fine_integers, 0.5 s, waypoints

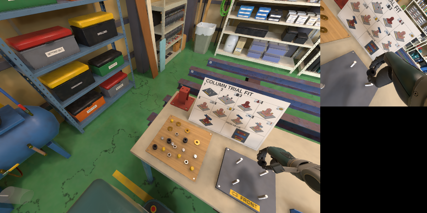R 518 -263 975, 1 0 -100, 93 36 1, 20, tips 16 27 124, 24 62 126, 6 62 125, -10 43 56, -22 42 51. Base. Head 32 48. Camera 120 36 1558, 57 35 -75, 52 -85 0
51848,-26338,97497,17690,25875,120,1955,1573,2736,12397,2430,6207,12566,604,6177,12543,-973,4336,5567,-2186,4184,5086,0,0,0,5509,8410

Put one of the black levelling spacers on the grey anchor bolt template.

51080,-30819,95222,17935,25660,8,501,1649,3786,12125,2304,5639,12407,580,5670,12314,-983,4360,5551,-2152,4180,5130,0,4,0,5509,8410
